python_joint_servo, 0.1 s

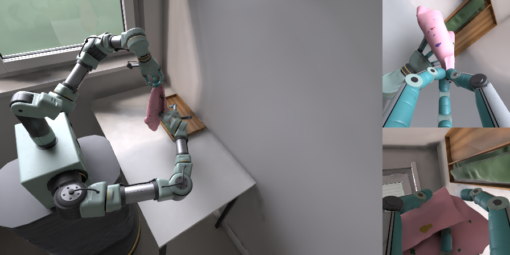R joints 80 21 -77 90 -97 41 6, 582 130 963, 23 87 -43, -58 -23 -78, 51, tips 0 -34 147, 29 17 146, -29 17 146. L joints 126 28 -84 87 -123 130 94, 516 139 1179, 34 0 -94, 16 99 6, 2, tips 0 7 146, 8 -5 147, -6 -8 146. Torso joints 254. Base. Camera 164 -623 1788, 42 53 -73, 85 -52 11
right.servo_j([1.401, 0.362, -1.346, 1.566, -1.701, 0.713, 0.104])
right.gripper.move(0.051)
right.move_thumb(0.000, -0.034, 0.147)
right.move_index(0.029, 0.017, 0.146)
right.move_middle(-0.029, 0.017, 0.146)
left.servo_j([2.207, 0.485, -1.475, 1.517, -2.149, 2.272, 1.649])
left.gripper.move(0.002)
left.move_thumb(0.000, 0.007, 0.146)
left.move_index(0.008, -0.005, 0.147)
left.move_middle(-0.006, -0.008, 0.146)
torso.move(0.254)
base.move(0.000, 0.000, 0.000)

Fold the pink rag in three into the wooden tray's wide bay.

right.servo_j([1.402, 0.363, -1.346, 1.567, -1.700, 0.713, 0.103])
right.gripper.move(0.052)
left.move_thumb(0.000, -0.006, 0.139)
left.move_index(-0.010, 0.005, 0.136)
left.move_middle(0.009, 0.005, 0.136)
